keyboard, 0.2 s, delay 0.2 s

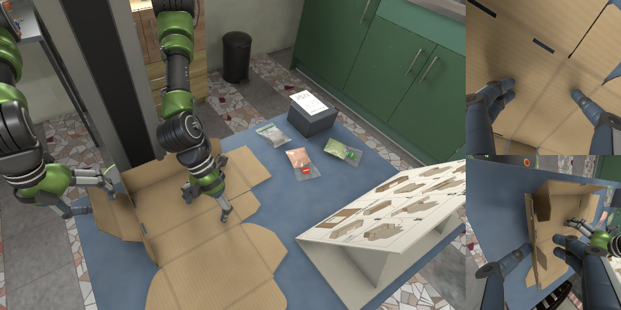R -270 514 296, 53 83 20, 68 -55 49, 32, tips 0 -27 145, 12 22 146, -12 23 147. L -48 622 343, -4 100 -5, 83 1 -56, 88, tips 0 53 145, 12 -51 145, -12 -52 146. Base. Camera 640, 2 77 64, 100 -3 0

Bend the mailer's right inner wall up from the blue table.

R> d22 r2 w15 k2 l1 x3
